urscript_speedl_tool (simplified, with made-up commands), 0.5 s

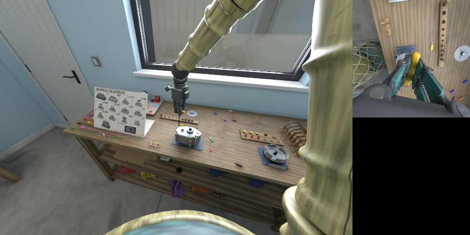R 18 396 568, -1 100 0, 61 0 79, 15. Base. Camera 618, 0 62 79, 100 0 0

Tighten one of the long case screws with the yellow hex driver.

speedl(in_tool([0.003, -0.004, -0.005, -0.02, -0.01, -1.67]), a=5)
rq_move(255)
set_base([0.000, 0.000, 0.000])
